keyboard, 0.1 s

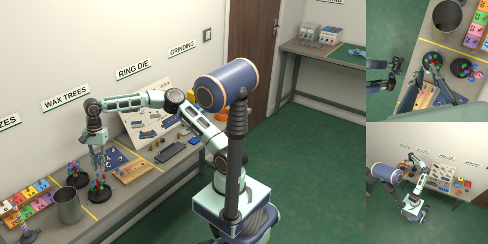R -407 952 1099, -4 98 -18, -99 -1 14, 23. Base. Camera 1135, -2 55 83, 100 3 0

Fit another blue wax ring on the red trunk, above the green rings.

> d11 f8 w17 k4 e5 j1
